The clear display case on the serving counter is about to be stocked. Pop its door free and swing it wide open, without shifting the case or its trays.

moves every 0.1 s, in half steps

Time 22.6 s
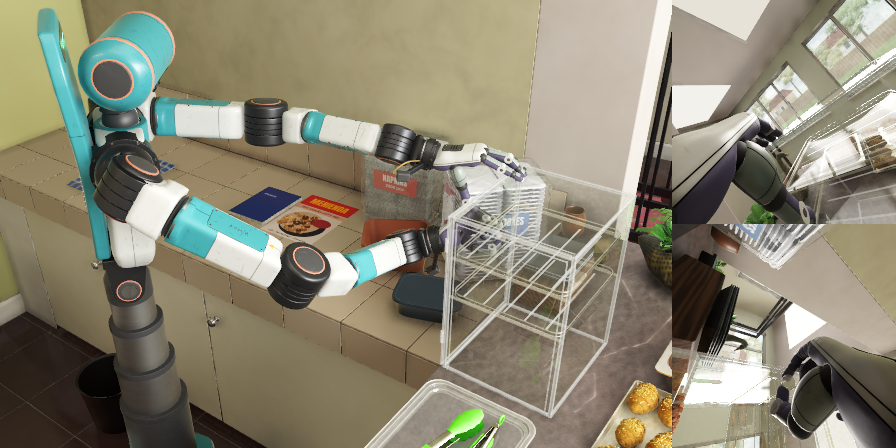C530 R583697571578499438554450568000t518537604i520558604m507533570r492529564l483532556e477687526 L573664562564574478429567521093t515511622i521395618m503392622r487393619l471398598e457648621

R499504506500498502500 Li501507502r500503501
R491502510500494500500 Lm502523504
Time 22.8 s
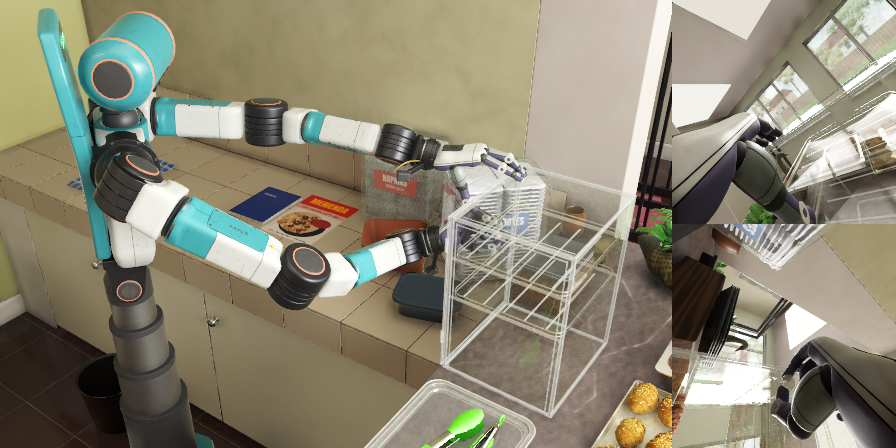C530 R583697571579500438553450568000t518537604i519558604m507533570r492529564l483532556e477687525 L573664562564574478429567520093t515511622i521395618m504392622r487393619l471398598e457648621

R486502514500490500500 Lm502524504r500504501
R508506497500502502500 L508506497502500500500t500499500i501507503m502524504r500504501
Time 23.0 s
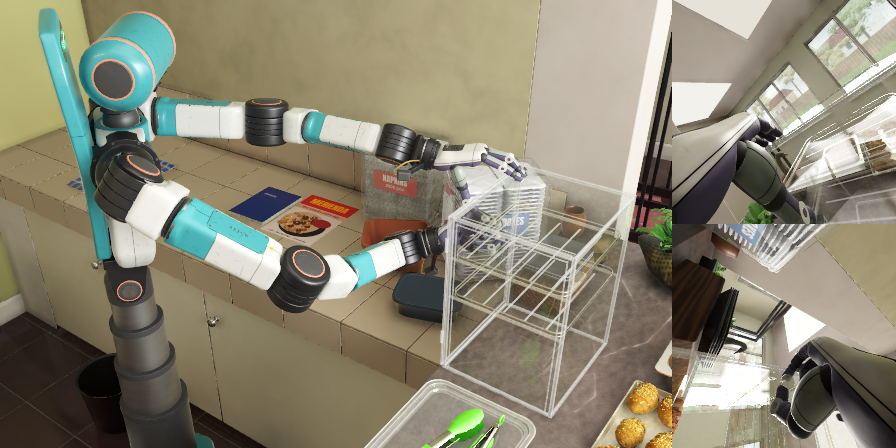C530 R583697570580499440552451570000t518537604i519558605m507533570r492529564l483532556e477687523 L573663561564573476429568518093t515510622i521397619m504394622r487394619l471398598e457648621

Rt502517487i504481485 Lm502525504r501505501
Li501502501r500501500
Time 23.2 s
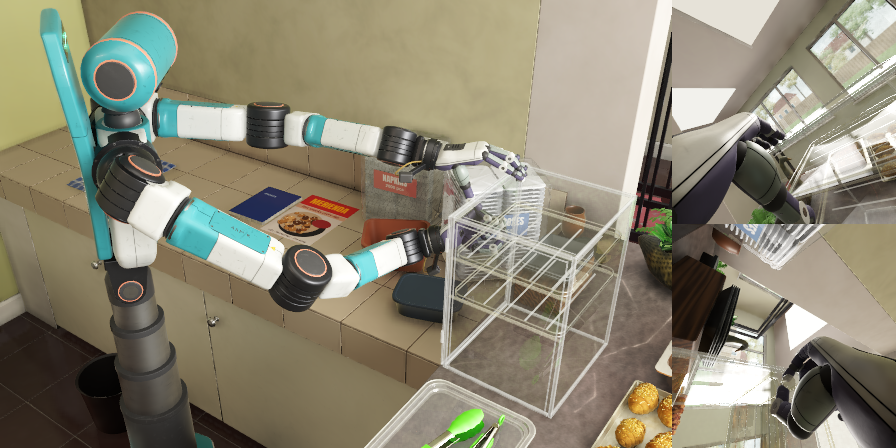C530 R583697570579500439553451569000t518537604i519558604m507533570r492529564l483532556e477687524 L575662562567571477432571519093t515510622i522401621m505400624r487397620l471398598e457650621

Ri504483487 Li500497499m501516501r500498500
Li500496499m501515501
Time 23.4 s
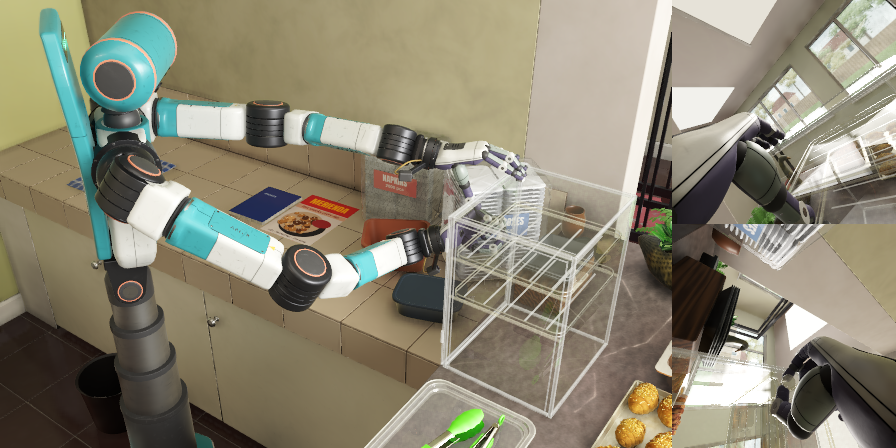C530 R583697570579500439553451569000t518537604i519558604m507533570r492529564l483532556e477687524 L574662562566572478431570520093t515509622i522400620m505400624r488395620l471398598e457649621

L500520498502500510500i499496499m501514501
R502506500 L498528498506500511500
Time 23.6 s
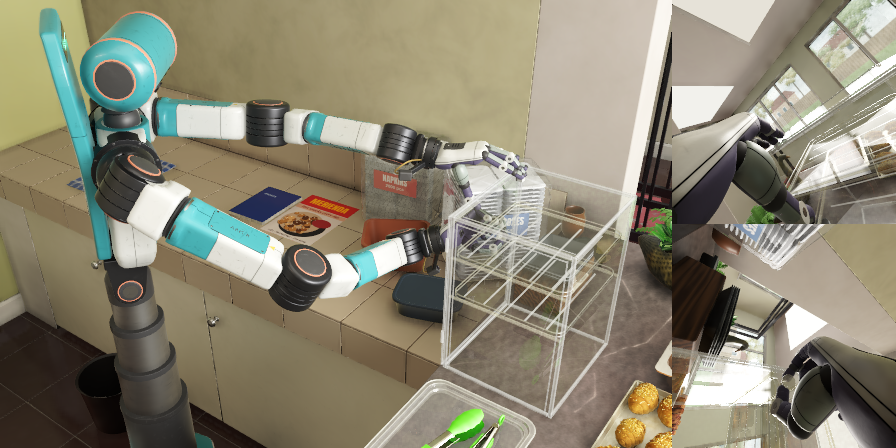C530 R583697570579500439553451569000t518537604i519558604m507533570r492529564l483532556e477687524 L574662562565573478430569520093t515509622i521397619m505398624r487395620l471398598e457648621

L498536498510500515500m500514501
R502504502 L498540498508498515500m500516502
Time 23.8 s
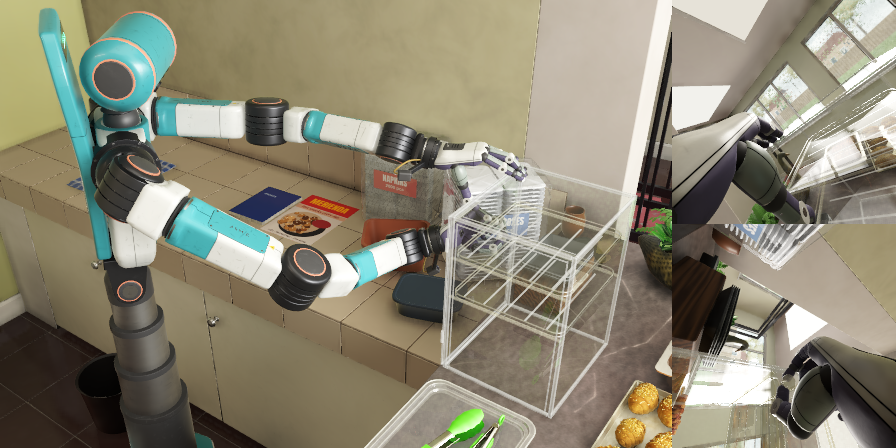C530 R583697570579500439554451569000t518537604i519558604m507533570r492529564l483532556e477687525 L574663562564575481429567522093t515509622i521396619m504394623r487394619l471398598e457647621

R501504504498500500500 L500542498507498515500m501518502r500498499
R493504507498496500500
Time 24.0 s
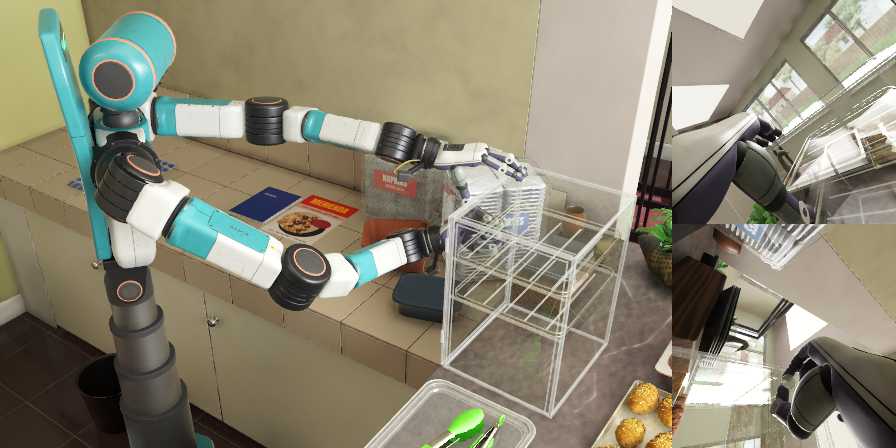C530 R583697570579500439554451569000t518537604i519558604m507533570r492529564l483532556e477687525 L573664562563575482428566522093t515509622i521394618m504391622r487392619l471398598e457647620

R486504512500492500500 Lm501521503r500501500
R479504518500490500500 L502540500i501504502m501522504r500503501
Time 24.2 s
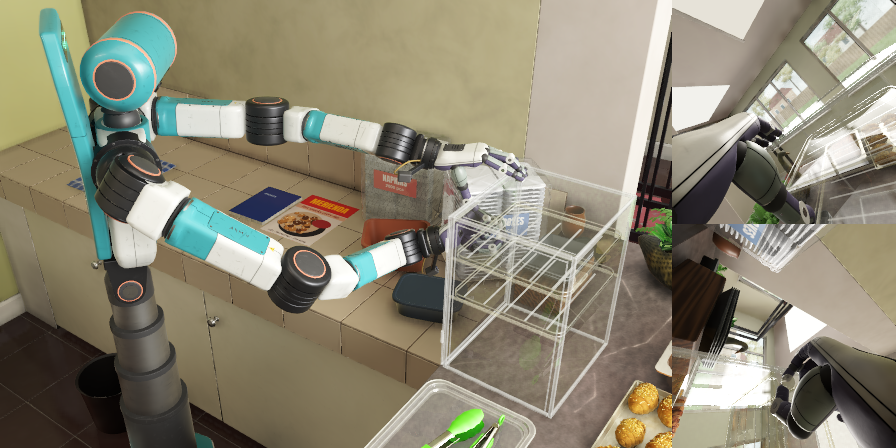C530 R583697570580500441552451570000t518537604i519559605m507533570r492529564l483532556e477687523 L574664562564575482429566522093t515510622i521394618m504393622r487393619l471398598e457647621

R473504523500488500500
R472502527500488498500 Li501504502m501522504r500503501
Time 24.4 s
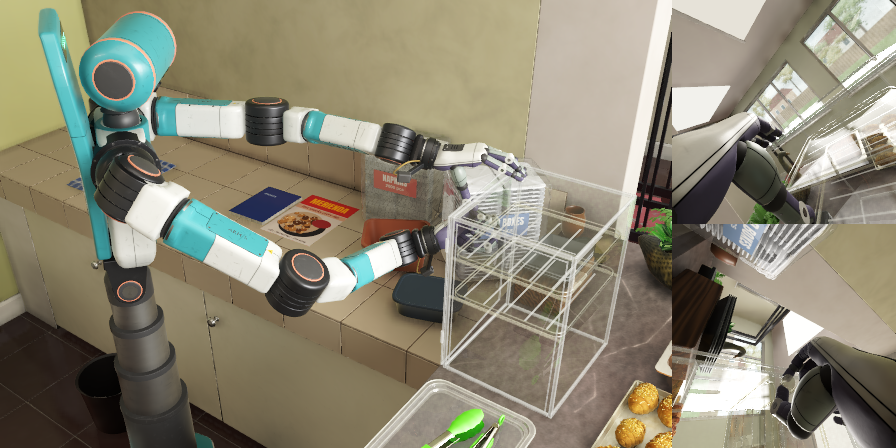C530 R581697572582500443549451572000t518537604i519558604m507533570r492529564l483532556e477688521 L573664562564574482429567522093t515510622i521395618m504392622r487393619l471398598e457647621

R482504515500492498500
R499504504500496500500 Li501505502m501524503
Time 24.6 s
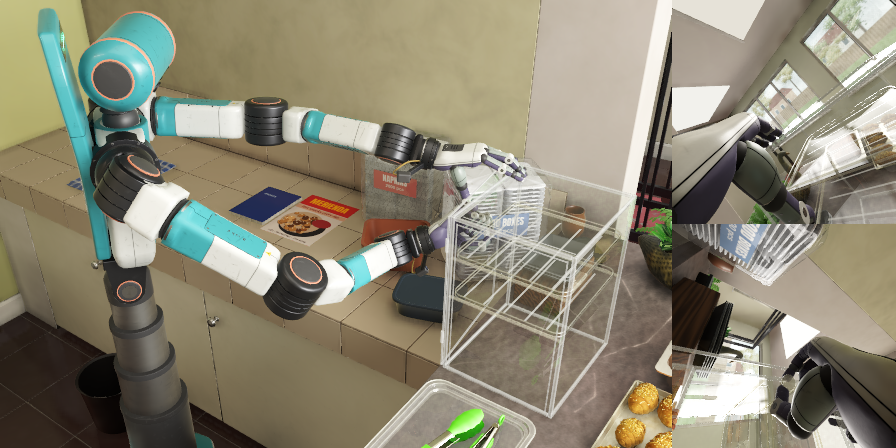C530 R578697574584499446546451574000t518537604i519558604m507533570r492529564l483532556e476688520 L573664562564575482429567522093t515509622i521394618m504392622r487393619l471398598e457647620

Li501506502m502525503r501503501
Lr501504501
Li500507502m501525503
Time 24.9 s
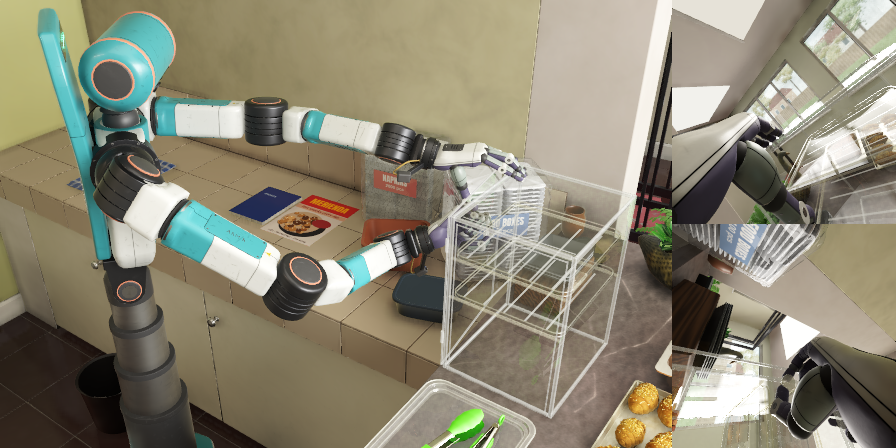C530 R578697575585499447546451574000t518537604i519558604m507533570r492529564l483532556e476688519 L573664562564575482429567522093t515509622i522394618m504392622r488393619l471398598e457647620

L502536498m501526503
L504524497r500504502
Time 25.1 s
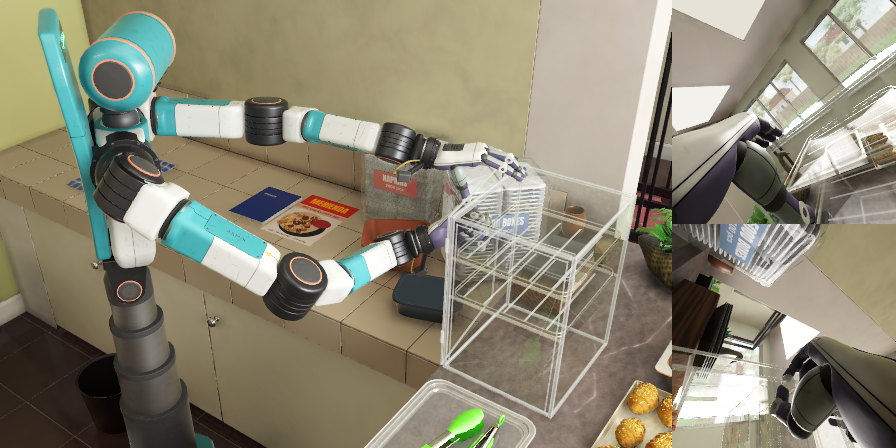C530 R578697575585499447546451574000t518537604i519558604m507533570r492529564l483532556e476688519 L573664562564575482429567522093t515509622i521395618m504392622r488394619l471398598e457647620

R504504501500500500500 L504512497i500507503m501526504r500504502
R497506505502496498500 L502506498m501525503
